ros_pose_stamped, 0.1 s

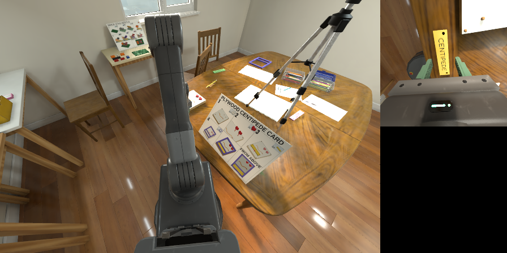R 532 -8 53, 0 0 -100, 49 -87 0, 58. Base. Camera -93 -6 725, 61 -5 -79, -8 -100 0
pose: {position: {x: 0.5318, y: -0.0080, z: 0.0532}, orientation: {x: -0.967, y: -0.253, z: -0.001, w: 0.000}}
gripper: {position: 0.0577}
base: {forward: 0.0000, left: 0.0000, turn_left: 0.000}

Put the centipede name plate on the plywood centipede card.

pose: {position: {x: 0.5314, y: -0.0078, z: 0.0427}, orientation: {x: -0.967, y: -0.253, z: -0.001, w: 0.000}}
base: {forward: 0.0001, left: 0.0001, turn_left: 0.000}
